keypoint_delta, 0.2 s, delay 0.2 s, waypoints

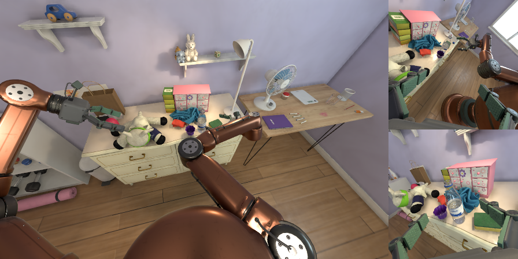R 124 622 578, -68 38 63, 67 0 74, 136. L -307 405 377, 72 66 23, 51 -28 -81, 138. Camera 789, 0 77 63, 100 0 0

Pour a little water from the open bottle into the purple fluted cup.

R468540549523500507445500457 L501500500
